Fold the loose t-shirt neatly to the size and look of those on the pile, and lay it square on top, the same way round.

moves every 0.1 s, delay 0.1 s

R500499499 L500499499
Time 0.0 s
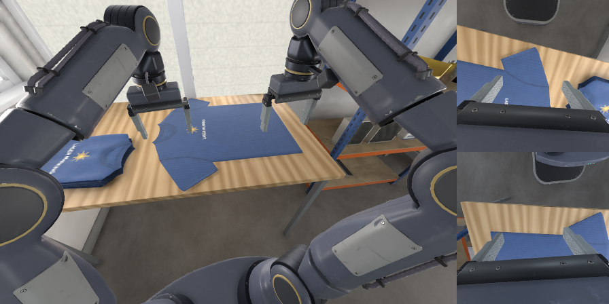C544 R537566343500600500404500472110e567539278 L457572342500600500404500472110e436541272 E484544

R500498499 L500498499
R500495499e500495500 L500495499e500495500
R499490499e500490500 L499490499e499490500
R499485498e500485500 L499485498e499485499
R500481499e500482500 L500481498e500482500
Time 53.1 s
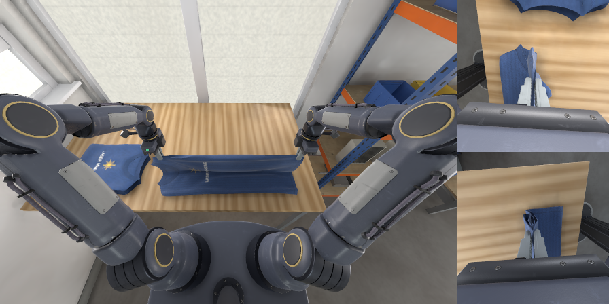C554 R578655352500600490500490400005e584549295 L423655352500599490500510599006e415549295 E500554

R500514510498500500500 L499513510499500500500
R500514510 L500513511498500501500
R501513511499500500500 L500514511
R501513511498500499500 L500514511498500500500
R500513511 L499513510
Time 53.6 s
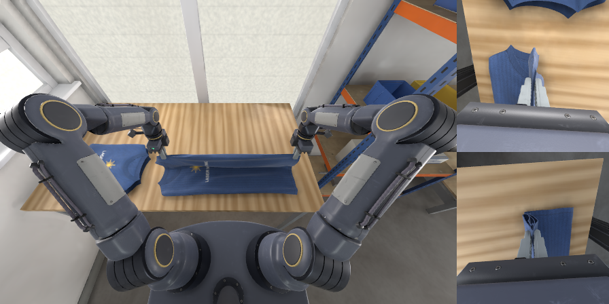C554 R578663359500599487500487401005e584555304 L422663358499599487500513599006e415555304 E500554

R499513511499500500500 L500513511499500500500
R500513511499500500500 L500512511499500500500
R501513512498500500500 L500512512498500500500
R500512512 L499512512
R500512512498500500500 L499513512498500501500
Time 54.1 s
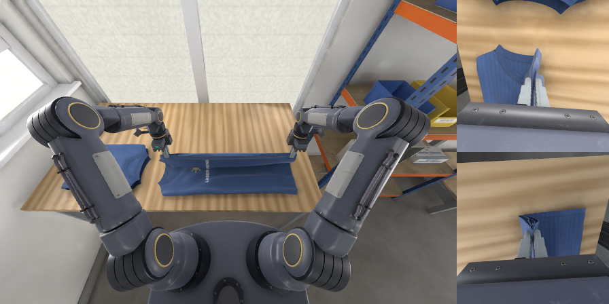C555 R578670365500599484500484401005e584563312 L422670365500599484499516599006e415563312 E500554

R500512512 L499512512
R500512513498500500500 L500512512499500500500
R500512512 L500512512498500500500
R500511512499500500500 L500511513
R500511513 L500511514499500500500
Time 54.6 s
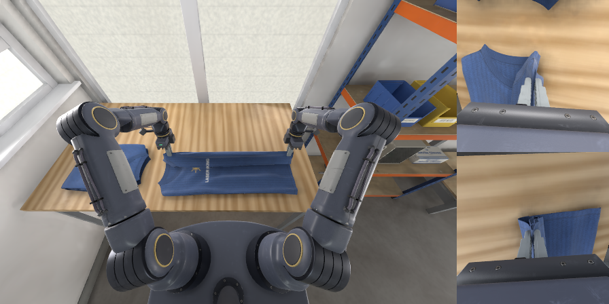C555 R578677372500598480500480402005e582572320 L422677372500598480499520598006e416572320 E500554

R500511514499500500500 L500511513
R499511513 L500511513
R499511513 L501511513
R499510512 L501510512
R499509511 L501509511
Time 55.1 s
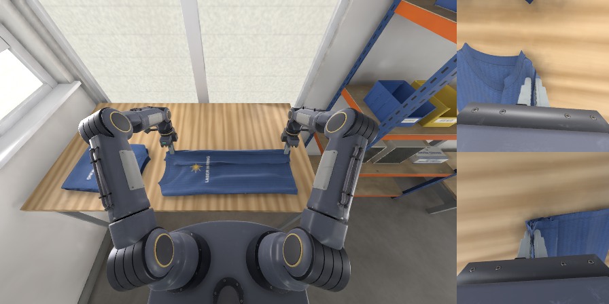C555 R578683380500598479500479402005e581581326 L423683380500598480499520598006e418581326 E500554

R500507509 L501506509
R500505508 L501505508
R500504507 L501505507
R499504506 L500504506
R499503504 L500503504
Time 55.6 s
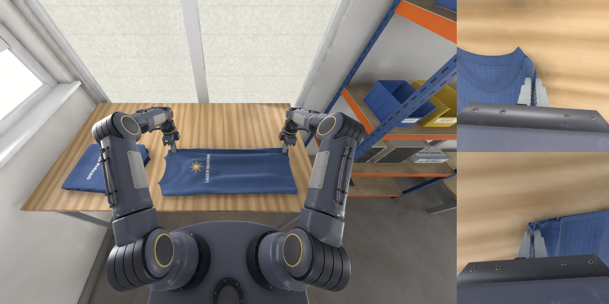C555 R577687385500598479500479402005e579588330 L423687385500598480499520598006e420587329 E500554

R500501502 L500501502
R500500500
hold
L500500499
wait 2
R500499502 L500499500
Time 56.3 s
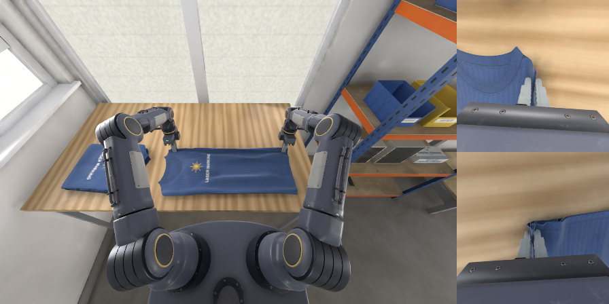C555 R577688386500598479500479402005e578590331 L423688386500598480499520598006e420589330 E500554

R500499504500501499500 L500499501499501500500
R500500503 L500499502
R500499503500500500510 L500499502500500500506
R500499501500500500508
R500499501500500500518 L500499500500500500516
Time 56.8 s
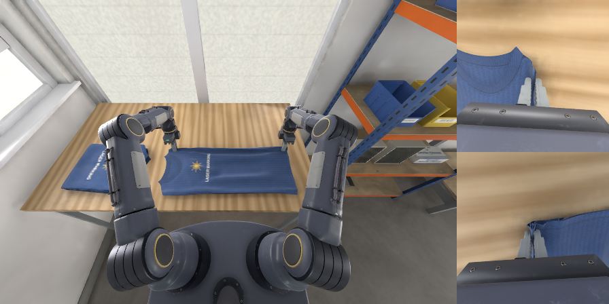C555 R577688388500598479500479402005e577591331 L423688387500598479500521598006e421591331 E500554

R500499502 L500499502
R500499503500500500526 L500499503500500500508
R500499504 L500499504
R500498504500500500514 L500498504500500500504
R499497503 L501497503
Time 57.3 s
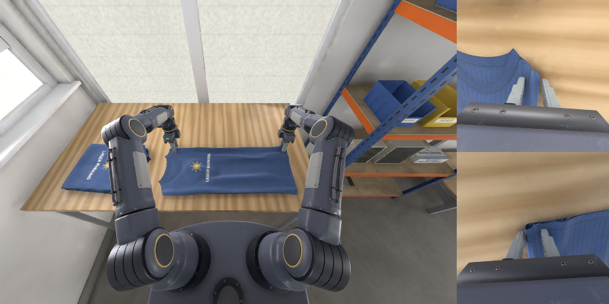C555 R577688390500598479500479402035e577593332 L423687389500598479500521598034e422592332 E500554

R500496503 L500496503
R500493502 L500493503
R500488502500500500506 L500489502501500500506
R500483502 L500483501
R500480500500500500504 L500480500500500500504
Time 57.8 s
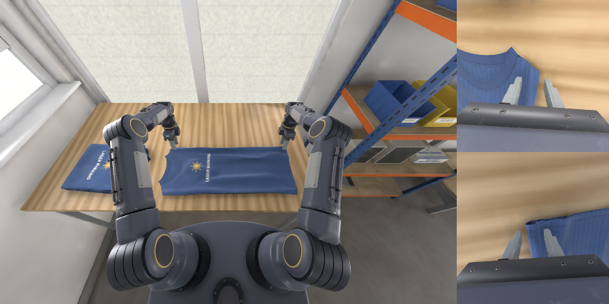C555 R577684392500598479500479402041e576594333 L423684391500598479500521598040e422592332 E500554

R499478498 L500477499
R500478496 L500479496
R500486496 L500485497
hold
hold
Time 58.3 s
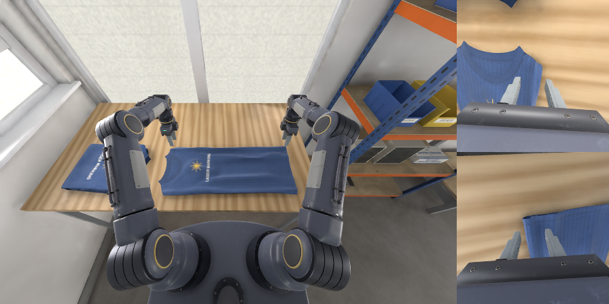C555 R577675392500598479500479402045e576588331 L423674391500598479500521598044e422587330 E500554

R500499500
hold
hold
R498498496501501500500 L502498498501501500500
R497497493501502500500 L505497498501503499500
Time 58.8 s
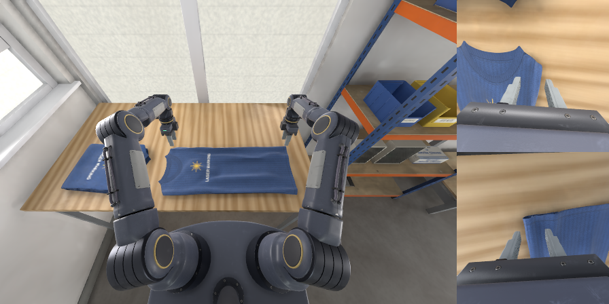C555 R577675392500598479500479402045e576588331 L423675390500598479500521598044e422587330 E500554

R495495490501505499500 L508495498501505499500
R492494487501507498503 L510494498501507498503
R490491484502509498500 L513492497502509498500
R488490482502511498506 L516491497502510498506
R485489478503513498500 L520489497502512498500
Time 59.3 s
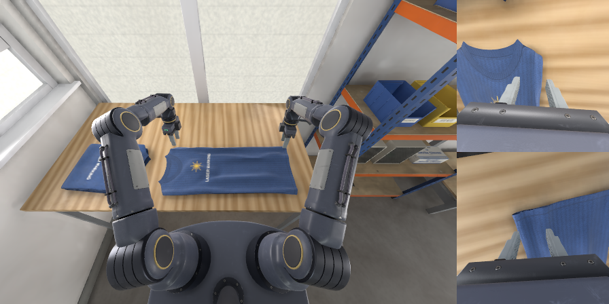C555 R574672386500598481489481402048e576579327 L427672390500598481511519598048e423583328 E500554

R483489476503514498500 L522489497502514498500
R480488474503516498500 L525489496503516497500
R477490473502517498505 L527490496503517497505
R477493473502517498500 L527492496503517497500
R476495474502516498500 L528496496503517498500
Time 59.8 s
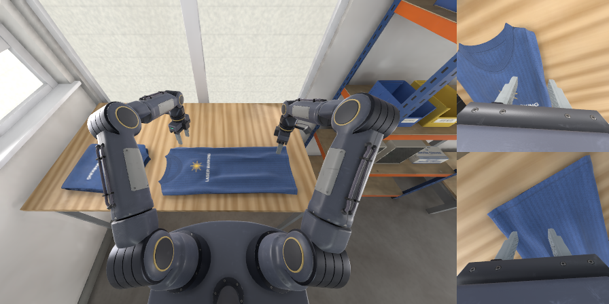C555 R563667373500599487459488410056e574564318 L441666389500599486540513591055e426577327 E500554

R474497475502516498500 L529498497503517498500
R473499476502516498505 L529499497502517498505
R472500476502516498500 L529500496502517498500
R471500476502516499503 L530500496502517498503
R469499477502516499500 L530500496502517498500
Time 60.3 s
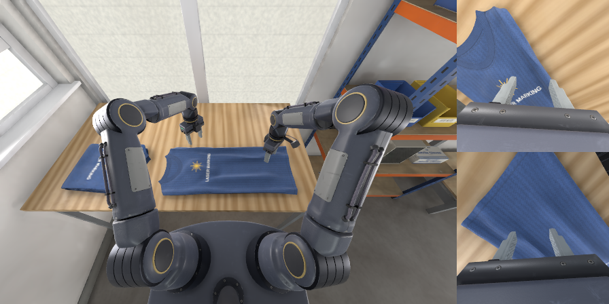C555 R549666360500600491434493425064e567554311 L457666387500600491567507574064e430574326 E500554

R468500478502516499500 L531500496502517499500
R468500478502515499500 L531500496502516499500
R468501478501515499504 L531501497502516499505
R467501478501515499500 L531501497502516499500
R469501480502515499500 L528501497502516499500
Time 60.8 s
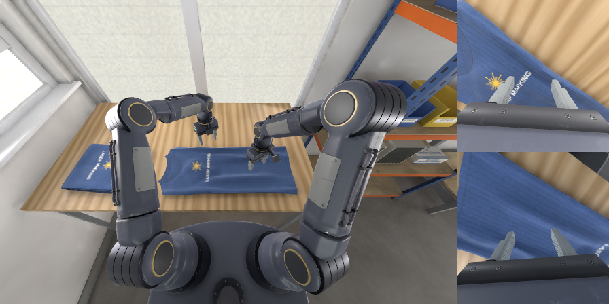C554 R531667348500600494415497447068e556548307 L474667386500600494587503549068e437574328 E500554

R467501479502515500500 L529501497502516499500
R468502480502515500500 L529502497502515499500
R470502481501514500500 L526502498502514499500
R471502481501514500503 L525503498502514499500
R472504482501514500500 L525507498502514499500
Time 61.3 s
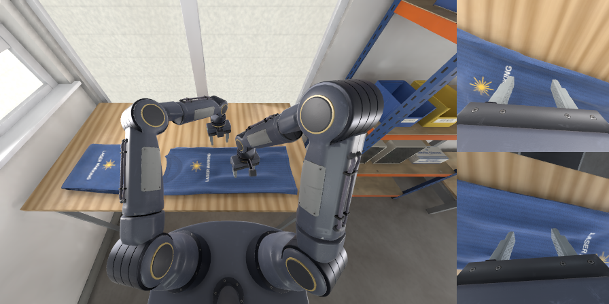C554 R515668338500600497404499472068e543546303 L488668385500600497597501523068e444576330 E500554

R471507482502515500500 L525512498502515500500
R474514483502514500500 L520517498501513500500
R477520484501513500500 L517520498501510500500
R486520490501509500500 L509519500501505500500
R493519495 L504517499
